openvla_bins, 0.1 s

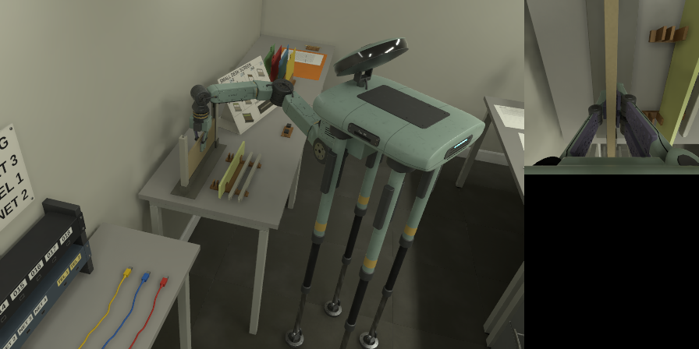R -271 -127 1937, -8 80 59, 97 21 -15, 9. Base. Camera 1188, 8 -80 -59

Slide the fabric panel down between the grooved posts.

128 128 128 128 128 128 67 128 128 128
